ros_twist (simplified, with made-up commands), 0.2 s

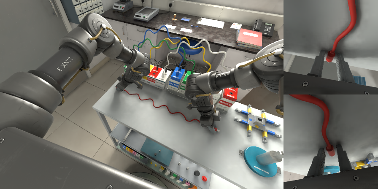R 488 -230 16, -10 -56 -82, 98 -18 0, 26. L 587 331 16, 11 57 -82, -98 19 0, 26. Base. Camera 122 24 608, 60 20 -78, 32 -95 0

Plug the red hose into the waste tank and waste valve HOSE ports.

right_twist: {linear: {x: 0.000, y: 0.000, z: 0.000}, angular: {x: 0.00, y: 0.00, z: 0.00}}
right_gripper: {position: 0.000}
left_twist: {linear: {x: 0.000, y: 0.000, z: 0.000}, angular: {x: 0.00, y: 0.00, z: 0.00}}
left_gripper: {position: 0.000}
cmd_vel: {linear: {x: 0.000, y: 0.000}, angular: {z: 0.00}}
